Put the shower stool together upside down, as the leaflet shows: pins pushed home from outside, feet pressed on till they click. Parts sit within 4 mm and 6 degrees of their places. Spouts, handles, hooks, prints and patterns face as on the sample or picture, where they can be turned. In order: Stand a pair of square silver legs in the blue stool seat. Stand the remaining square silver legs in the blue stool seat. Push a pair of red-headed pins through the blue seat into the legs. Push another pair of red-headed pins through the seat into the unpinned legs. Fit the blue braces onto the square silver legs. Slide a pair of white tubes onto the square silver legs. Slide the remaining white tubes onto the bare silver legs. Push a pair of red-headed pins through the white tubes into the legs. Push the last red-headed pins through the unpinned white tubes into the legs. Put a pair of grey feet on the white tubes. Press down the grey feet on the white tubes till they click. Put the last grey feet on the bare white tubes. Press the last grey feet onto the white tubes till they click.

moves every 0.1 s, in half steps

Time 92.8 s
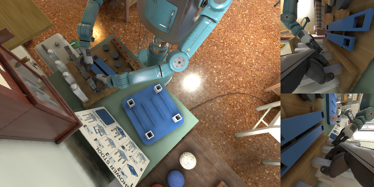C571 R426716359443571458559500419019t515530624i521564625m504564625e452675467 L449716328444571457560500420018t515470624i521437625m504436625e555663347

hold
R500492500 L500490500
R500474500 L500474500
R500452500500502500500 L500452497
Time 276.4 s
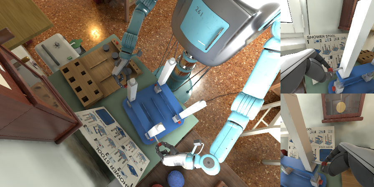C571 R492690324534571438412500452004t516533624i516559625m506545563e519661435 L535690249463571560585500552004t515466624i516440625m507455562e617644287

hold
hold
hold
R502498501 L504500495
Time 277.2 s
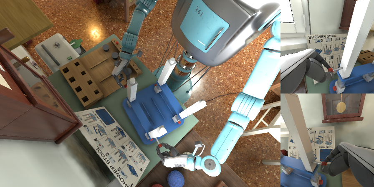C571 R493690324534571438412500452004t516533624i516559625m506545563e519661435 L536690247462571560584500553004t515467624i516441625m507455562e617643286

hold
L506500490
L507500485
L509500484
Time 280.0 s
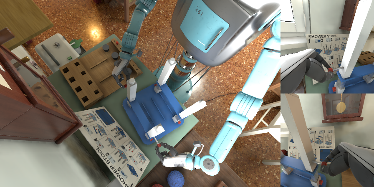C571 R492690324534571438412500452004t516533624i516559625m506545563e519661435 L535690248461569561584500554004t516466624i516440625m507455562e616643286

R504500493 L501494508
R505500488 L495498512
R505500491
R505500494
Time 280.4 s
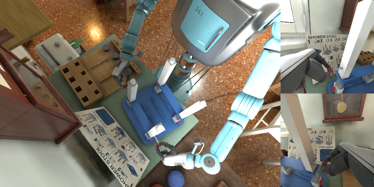C571 R493690323534571438412500452004t515533624i516559625m506545563e519661434 L536690249461570560584500554004t515466624i516440625m507455562e618645287

hold
hold
R503500500 L501500498
R502500501 L505500491
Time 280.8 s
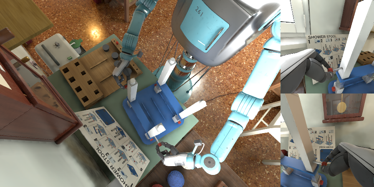C571 R493690323534571438412500452004t515533624i516559625m506545563e519661434 L536690248461569560584500554004t516466624i516440625m507455562e618645287

R499500502 L506500487
L505502485
L504502490
R500500500 L502500494
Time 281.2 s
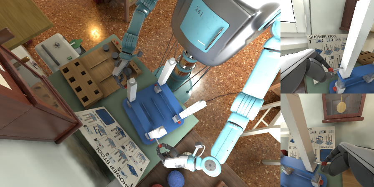C571 R493690323534571438412500452004t516533624i516559625m506545563e519661435 L536690247461569561584500554004t517467624i516441625m507455562e616643286

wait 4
R501500498
hold
hold
L507500485
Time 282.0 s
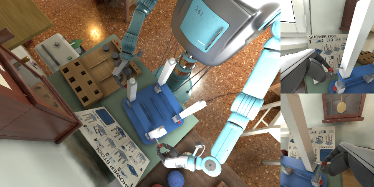C571 R493690323534571438412500452004t516533624i516559625m506545563e519661435 L537690246461569561584500554004t517467624i516441625m507455562e616643286

L511500481500500500500
L507500485500504500500
L501498496501506498500
hold
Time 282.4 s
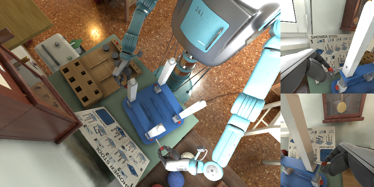C571 R493690323534571438412500452004t516533624i516559625m506545563e519661435 L538690244463569562586500552004t517467624i516441625m507455562e612638284

hold
hold
hold
R497500503 L494502510500502500500
R496500505 L487502521502504501500
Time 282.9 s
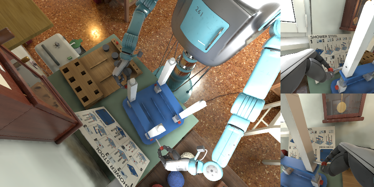C571 R493690323534571438412500452004t516533624i516559625m506545563e519661435 L538690245463569562586500551004t517467624i516441625m507455562e612638284

R499500502 L490498523
R503500497 L495490515
L499492504t501482494
L494496498
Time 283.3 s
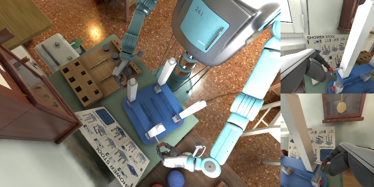C571 R493690323534571438412500452004t516533624i516559625m506545563e519661435 L536689248464569563587500550004t516467624i516440625m507455562e614641285

L490504496
L490510496
L496512499
L503510503
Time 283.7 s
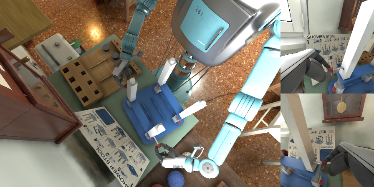C571 R493690323534571438412500452004t516533624i516559625m506545563e519661435 L535690247464569563587500550004t516466624i516440625m507455562e610638285

L509508505
L510504506
L509496505
L507492504
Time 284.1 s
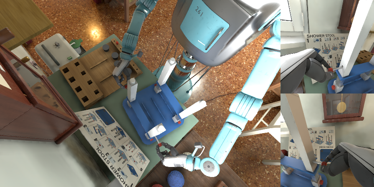C571 R493690323534571438412500452004t516533624i516559625m506545563e519661435 L536691248464569563587500550004t516466624i516440625m507455562e614641285

L502490501
L497490497
L494496498
R500500497 L493504499
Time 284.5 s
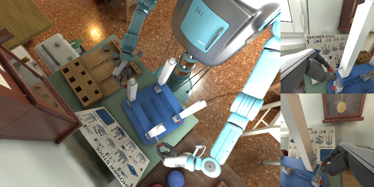C571 R493690323534571438412500452004t516533624i516559625m506545563e519661435 L536689248464569563587500550004t516466624i516440625m507455562e614641285

R504500493 L493506505
R506500490 L492502509
L495500509
hold
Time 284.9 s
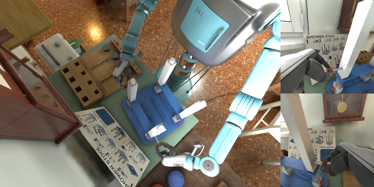C571 R493690322534571438412500452004t515533624i516559625m506545563e519661434 L535690249464569563586500550003t514466624i516440625m507455562e614642286

R505500494 L498502506
hold
R504500495
Rt504528488i505472487 L498500506t505473488i505527487m500500501
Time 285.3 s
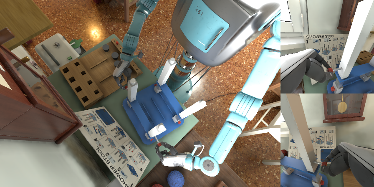C571 R493690322534571438412500452004t515533624i516559625m506545563e520661434 L535690249464569563586500550003t514466624i516440625m507455562e614642286

R505498497t506537482i508464480 L501500508t506464482i507536480
R509498492t506538481i508464479 L498500514t507463481i508536479
R513498485i508463478 L492500522
R517500478 L486500528i508537479
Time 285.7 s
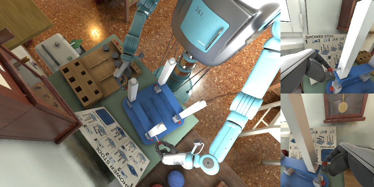C571 R494690320534571438412500452003t514534624i516559625m506545563e520661433 L535689251464569563586500550002t514465624i516440625m507455563e616644287

R519500474 L484502531
R519498472t507536482i508464479 L483502535
R519498472t506535483i507465480 L481502537e512516510
R519500472 L481502534
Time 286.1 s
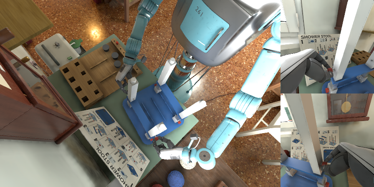C571 R497689316534571438412500452003t514534624i516559625m506545563e522662428 L532689256464569563586500550002t514465624i516441625m507455563e618647289

R517500475t506534484i507466481 L484502531
R514500481 L486502525
Rt507533485i507467483
R515500486t506533484 Lt506464481i508536479m500500499
hold
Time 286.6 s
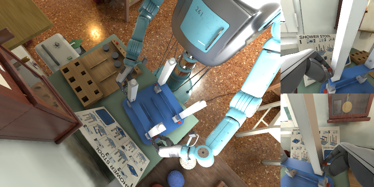C571 R498689314533572438412500453003t514534624i516559625m506545563e523662426 L531689257463569562586500551002t514465624i516440625m507455563e619648290

hold
R509500492 L495502512
R507500498t506533485 L499502504
R503502503 L501502498
R499502504t504525490i505474488 L504502495t504472487i506529486
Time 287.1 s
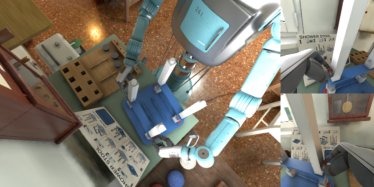C571 R498689315534571438412500452003t514534624i516559626m506545563e523662427 L531689257464569563586500550002t514465624i516440625m507455562e619648290

Rt501509497i502491497 L504500495t501490497i502510497
R497502503t499500500i500501500 Lt499500500i500499500
Rt499499500 Lt500501500i500499500
Rt499498500i499501500 Lt500501500i500499500
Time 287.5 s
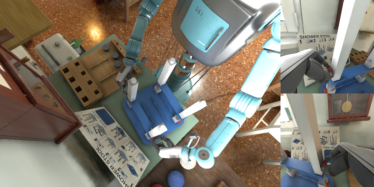C571 R497690315534571438412500452006t514532624i516562626m506545563e522662427 L532689257464569563587500550005t514467624i516438626m507455562e618647289

Rt500498500i500501500 Lt500502499i500499499
Rt500495499i499505499m500500502 Lt500506499i500495499m500500502
Rt501494500i500507499m500501504 Lt500507500i499494499
Rt501496500i500505499m500499507 Lt500505501i499495500m500501507
